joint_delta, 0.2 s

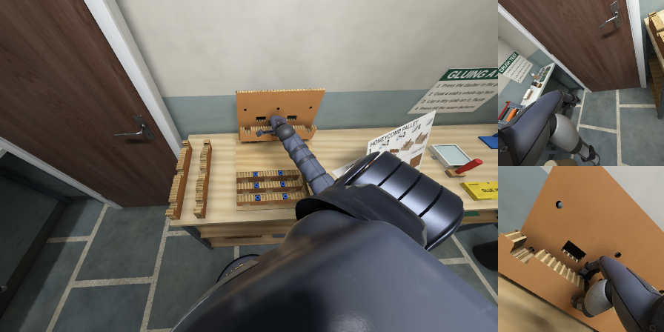R joints 1 27 13 92 -2 -45 32, 546 -531 119, 31 -21 -93, 77 -51 38, 27, tips 15 26 124, 24 68 125, 6 68 125, -10 40 59, -21 40 54. L joints 41 108 -66 131 54 -33 49, 380 420 257, 0 0 -100, -100 0 0, 96, tips 15 12 123, 21 -106 124, 4 -106 125, -13 -107 122, -28 -104 102. Torso joints 874. Base. Head -38 55. Camera 107 -44 724, 45 -35 -82, -61 -79 0

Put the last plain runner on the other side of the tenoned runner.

R453532510601562443476485t502519495i499491498m499491497r500501498l500501498 L500502499501499502501500 B500500500
